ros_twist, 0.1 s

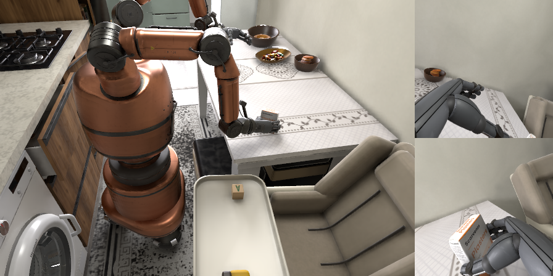R 596 -119 829, 46 81 -37, 87 -50 0, 67, tips 13 -1 105, 18 79 105, 3 80 105, -10 80 102. L 513 192 1050, 33 -90 -29, -94 -34 -2, 81, tips 13 10 103, 18 -89 104, 3 -89 105, -11 -90 102. Camera 276 -979 1480, 6 76 -65, 100 -7 0

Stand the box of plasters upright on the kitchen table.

right_twist: {linear: {x: 0.000, y: 0.000, z: 0.000}, angular: {x: 0.00, y: 0.00, z: 0.00}}
right_gripper: {position: 0.081}
right_thumb: {thumb_x: -0.005, thumb_y: -0.127, thumb_z: -0.030}
right_index: {index_x: 0.004, index_y: 0.115, index_z: -0.040}
right_middle: {middle_x: 0.000, middle_y: 0.105, middle_z: -0.030}
right_ring: {ring_x: 0.001, ring_y: 0.069, ring_z: -0.017}
left_twist: {linear: {x: 0.000, y: 0.000, z: 0.000}, angular: {x: 0.00, y: 0.00, z: 0.00}}
left_gripper: {position: 0.081}
left_thumb: {thumb_x: 0.000, thumb_y: 0.000, thumb_z: 0.000}
left_index: {index_x: 0.000, index_y: 0.000, index_z: 0.000}
left_middle: {middle_x: 0.000, middle_y: 0.000, middle_z: 0.000}
left_ring: {ring_x: 0.000, ring_y: 0.000, ring_z: 0.000}
